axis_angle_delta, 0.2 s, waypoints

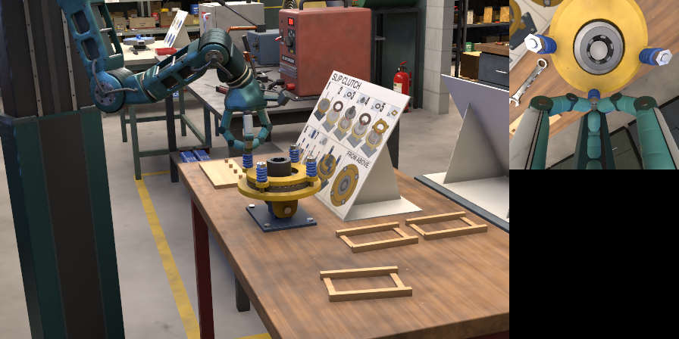R 373 239 149, 0 -1 -100, -7 -100 1, 11, tips 0 -14 138, 12 7 138, -12 7 138. Base. Camera 1456 -641 529, -74 61 -29, 65 76 -4

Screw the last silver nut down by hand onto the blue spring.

position: 0.2 0.0 0.0; rotation: 0.01 0.00 1.00 26.5; gripper: 0.9; thumb: 0.0 0.1 -0.1; index: -0.1 0.0 -0.1; middle: 0.0 0.0 -0.1
base: -0.1 0.0 0.0
